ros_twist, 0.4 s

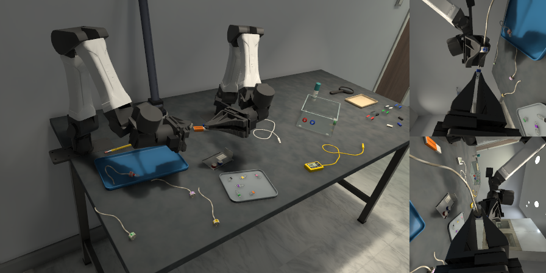R 281 -39 154, 4 99 -13, -3 13 99, 16. L 328 5 167, 8 -99 -9, 14 10 -98, 8. Camera 941 -508 634, -65 54 -54, 57 81 12

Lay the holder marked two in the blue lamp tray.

right_twist: {linear: {x: 0.013, y: 0.020, z: 0.049}, angular: {x: 0.32, y: -0.07, z: -0.01}}
right_gripper: {position: 0.012}
left_twist: {linear: {x: 0.005, y: -0.020, z: 0.030}, angular: {x: -0.16, y: 0.11, z: 0.19}}
left_gripper: {position: 0.000}
